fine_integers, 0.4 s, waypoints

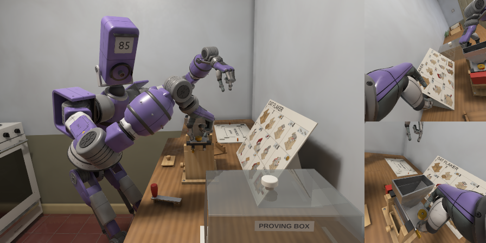R 525 0 185, -21 12 -97, 47 88 0, 26, tips 15 18 124, 16 75 125, 6 43 74, -10 40 66. L 488 339 317, 18 -8 -98, -89 41 -20, 20, tips 15 -22 124, 16 -71 126, 6 -43 74, -10 -40 66. Base. Camera 912 -657 437, -55 79 -25, 83 56 -6
52498,-50,18490,-7073,-28195,-929,2604,1523,1834,12401,1560,7544,12533,599,4331,7415,-988,4043,6622,48754,33868,31714,-16238,25456,-2525,2045,1504,-2184,12426,1554,-7124,12576,618,-4334,7396,-1039,-4029,6568,0,0,0

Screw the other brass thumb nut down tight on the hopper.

52403,20,18115,-7109,-28190,-919,2103,1523,2334,12401,1560,7145,12533,598,4333,7428,-986,4043,6633,48757,33873,31711,-16238,25456,-2524,1985,1438,-2184,12431,1548,-7085,12572,610,-4346,7419,-1041,-4029,6578,3,-4,-1
